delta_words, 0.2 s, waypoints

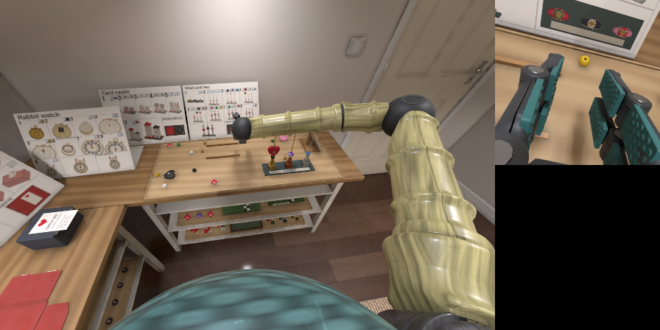R -30 525 739, -6 65 76, 100 0 8, 38. Base. Head -7 45. Camera 652, 0 71 71, 100 0 0

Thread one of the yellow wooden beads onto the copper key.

R down 14 away 58 tipnear 10 ccw 1 tipright 1 B500500500
